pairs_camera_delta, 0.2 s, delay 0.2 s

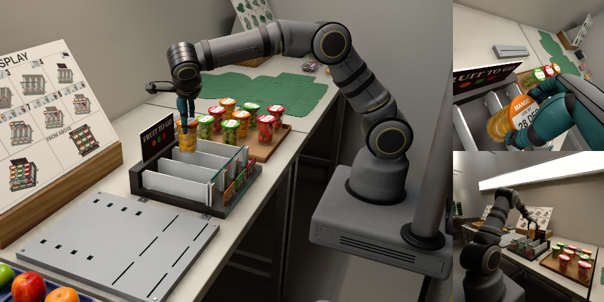R -100 -68 1119, -1 90 44, 4 -44 90, 47, tips 13 6 105, 18 65 105, 3 66 105. Base. Camera 1401, 2 -89 -45

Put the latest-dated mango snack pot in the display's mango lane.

position x=-63 y=+27 z=-45 rotation rx=+0.1 ry=-2.5 rz=-0.5 grip=-15 thumb thumb_x=+1 thumb_y=+19 thumb_z=-2 index index_x=-1 index_y=-13 index_z=-2 middle middle_x=+0 middle_y=-8 middle_z=-2
